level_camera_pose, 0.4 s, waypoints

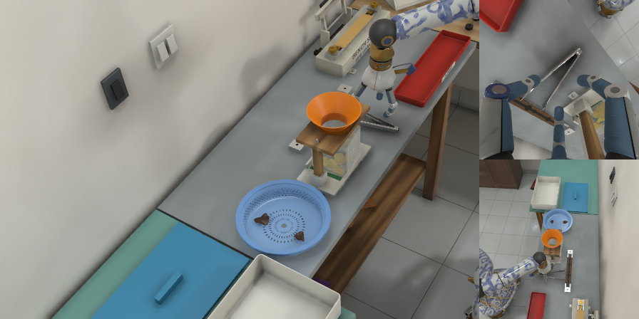R 235 1247 1368, -5 100 2, -39 0 -92, 68, tips 0 -42 146, 35 20 147, -37 21 146. Base. Camera 1330, -9 72 69, 99 12 0
R559812592495600502461500408068t500500500i500500500m500500500 B500500500

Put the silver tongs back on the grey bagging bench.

R575796595496600501461500408068i501501500
